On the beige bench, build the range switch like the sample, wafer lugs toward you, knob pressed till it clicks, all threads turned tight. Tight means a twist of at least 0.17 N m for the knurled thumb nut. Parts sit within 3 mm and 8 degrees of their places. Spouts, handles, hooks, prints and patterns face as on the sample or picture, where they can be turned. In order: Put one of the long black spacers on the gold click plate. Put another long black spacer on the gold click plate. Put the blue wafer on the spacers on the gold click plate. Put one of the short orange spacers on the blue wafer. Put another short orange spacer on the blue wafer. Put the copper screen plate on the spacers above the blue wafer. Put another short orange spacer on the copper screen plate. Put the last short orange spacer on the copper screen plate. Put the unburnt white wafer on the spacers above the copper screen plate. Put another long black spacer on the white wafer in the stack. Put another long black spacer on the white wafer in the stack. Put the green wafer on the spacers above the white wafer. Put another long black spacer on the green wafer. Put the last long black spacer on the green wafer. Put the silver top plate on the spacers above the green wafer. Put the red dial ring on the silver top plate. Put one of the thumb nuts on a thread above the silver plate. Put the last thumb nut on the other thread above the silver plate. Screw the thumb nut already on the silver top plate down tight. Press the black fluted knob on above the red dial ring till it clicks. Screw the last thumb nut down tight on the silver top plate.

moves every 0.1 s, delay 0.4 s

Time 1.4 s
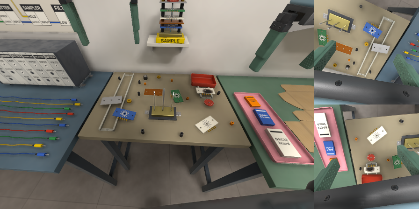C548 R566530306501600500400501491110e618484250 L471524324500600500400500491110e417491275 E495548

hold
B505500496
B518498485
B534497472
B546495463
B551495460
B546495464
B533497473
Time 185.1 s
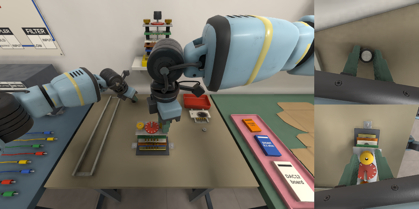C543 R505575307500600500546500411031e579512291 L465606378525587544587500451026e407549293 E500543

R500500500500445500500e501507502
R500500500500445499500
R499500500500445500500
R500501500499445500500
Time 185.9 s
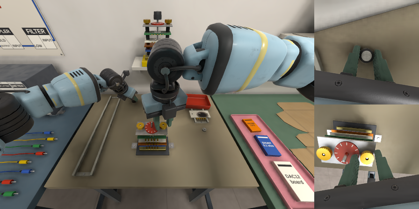C543 R505575307500600500591500542031e580520294 L465606378525587543587500451026e407549293 E500543

R500500500499445500500
R500500500500445500500
R500500500500445500500
R500500501500445500500
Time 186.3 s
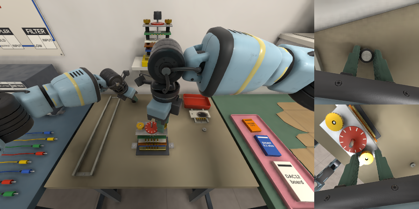C543 R505575307500600500523500597031e580525295 L465606378525587544587500451026e407549293 E500543

R500501500499445500500
R500500500499445499500
R499500500500445500500e497503501
R499500500500445500500
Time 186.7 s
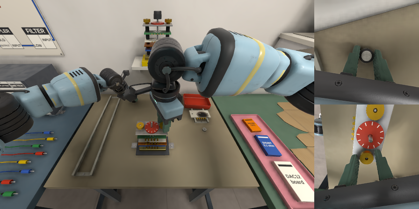C543 R505575307500600500445500584031e580528295 L465606378525587543587500451026e407549293 E500543

R500500500500445500500
R500501500499445500500
R500501501499445500500
R500500501500445500500
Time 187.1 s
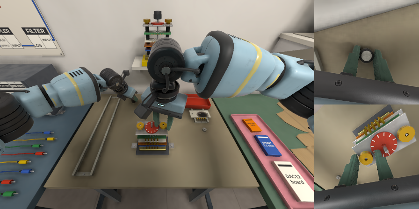C543 R505575307500600500404500527031e580530296 L465606378525587543587500451026e407549293 E500543

R500500500500445500500
R500500500500449500500e500500500
R500500500500468500500
R500500500500488499500
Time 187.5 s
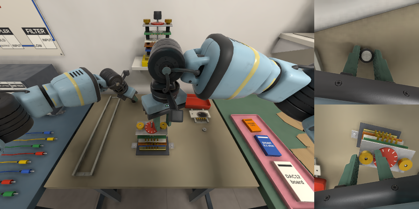C543 R505575307500600500420500440031e579534296 L465606378525587544587500451026e407549293 E500543

hold
R500500501500500500489
hold
R500500500
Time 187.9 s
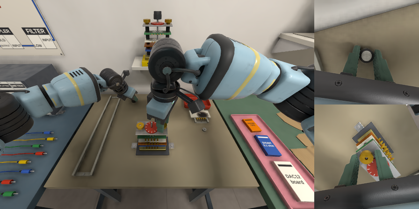C543 R505575307500600500457500410031e579534296 L465606378525587543587500451026e407549293 E500543

hold
R500500500500504500500
R500500500500523500500
R500500500500543500500
R500500500500553500500
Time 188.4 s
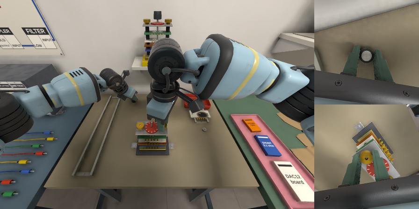C543 R505575307500600500458500409023e579534296 L465606378525587543587500451026e407549293 E500543

R500500500501555500500
R500500500501555500500
R500500500501554500500e500492499
R500500500500555500500
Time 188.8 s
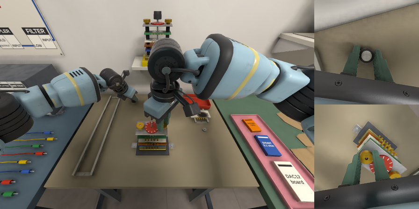C543 R505575307500600500431500428023e579534296 L465606378525587543587500451026e407549293 E500543

R499500500500555500500
R499500500501555500500
R499500500501555500500e501493500
R499500500501555501500
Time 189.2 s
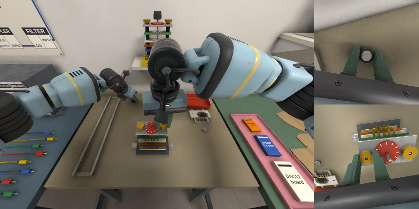C543 R505575307500600500400500500023e579532296 L465606378525587543587500451026e407549293 E500543

R499500500501555501500e501491498
R499500500501555501500
R499500500501555500500
R499500500501555500500
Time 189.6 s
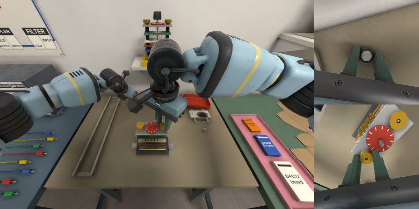C543 R505575307501600500431500573023e580530296 L465606378525587543587500451026e407549293 E500543

R499500500501555500500e500490498
R499500501501555501500
R499500501501554501500
R499500501501555500500
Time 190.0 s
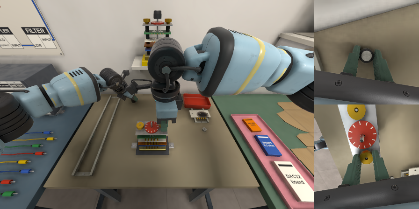C543 R505575307500600500506500600023e580526295 L465605378525587543587500451026e407548293 E500543

R499500501501555500500e499488497
R499500501501555500500
R499500501501555500500
R500500501501555500500
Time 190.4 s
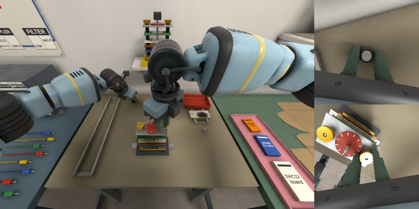C543 R505575307500600500582500557023e580522294 L465606378525587544587500451026e407549293 E500543

R500500501501555500500
R500500501501555500500e498487496
R500500501501555500500
R500500501501555500500
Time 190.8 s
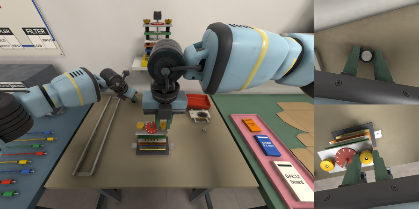C543 R505575307500600500598500479023e580518293 L465606378525587544587500451026e407549293 E500543

R500500501500551500508
R500499501500532500500
R500499500500512500500
hold
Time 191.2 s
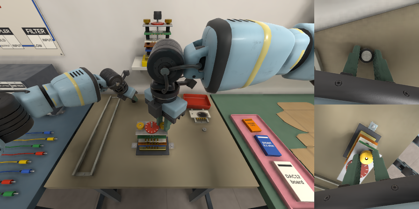C543 R505575307500600500552500415023e579513291 L465606378525587544587500451026e407549293 E500543

R500501500
hold
hold
hold
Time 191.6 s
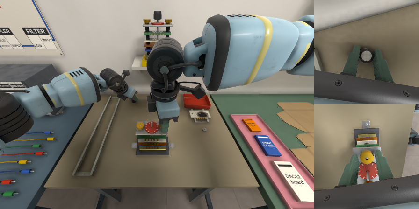C543 R505575307500600500516500401031e579511291 L465606378525587544587500451026e407549293 E500543

R500500500500477500500e500502501
R500500500500455500500
R500500500500446500500
R500500500499445500500
R500500501499445500500
R500500501500445500500
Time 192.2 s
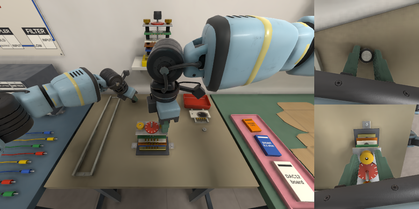C543 R505575307500600500537500407031e579513291 L465606378525587543587500451026e407549293 E500543

R500500500500445500500e501507502
R500501500500445500500
R500500501500446500500
R500500500499445500500
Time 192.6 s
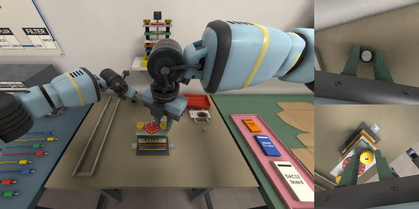C543 R505575307500600500593500463031e580518293 L465606378525587544587500451026e407549293 E500543

R500500500499445500500
R500500500500445500500
R500500500500446500500
R500500500500446500500e500505501
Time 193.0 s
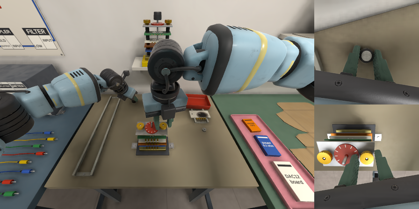C543 R505575307500600500591500542031e580522294 L465606378525587544587500451026e407549293 E500543

R499501501500445500500
R500500501500445500500
R500500500499445499500
R500500500499445499500
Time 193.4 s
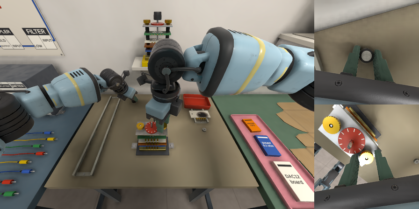C543 R505575307500600500542500591031e580526295 L465606378525587544587500451026e407549293 E500543

R499500500499445500500
R500500500500445500500e499505501
R500501500500445500500
R500500500499445500500
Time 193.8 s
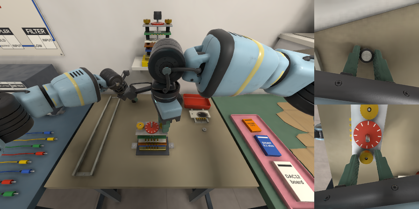C543 R505575307500600500453500588031e580529296 L465606378525587544587500451026e407549293 E500543

R500500500499445500500
R500500500500445500500e501502500
R500500500500445500500
R500500501500445500500
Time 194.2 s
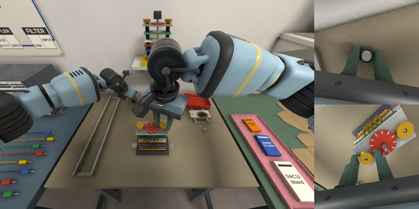C543 R505575307500600500404500527031e580532296 L465606378525587544587500451026e407548293 E500543

R500501501499445500500
R500500500499449499500
R499500500500468500500
R499500500500488500500
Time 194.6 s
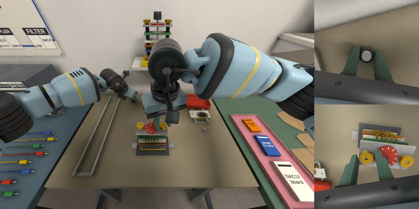C543 R505575307500600500414500448031e580534296 L465606378525587544587500451026e407549293 E500543

hold
R500500500500500500489
hold
hold
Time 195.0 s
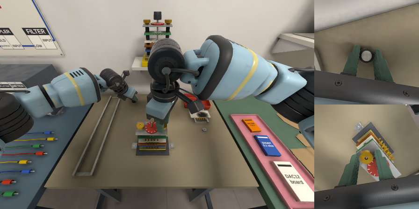C543 R505575307500600500457500410031e579535297 L465606378525587544587500451026e407549293 E500543

R500500500
R500500500500504500500
R500500500500523500500
R500500500500543500500
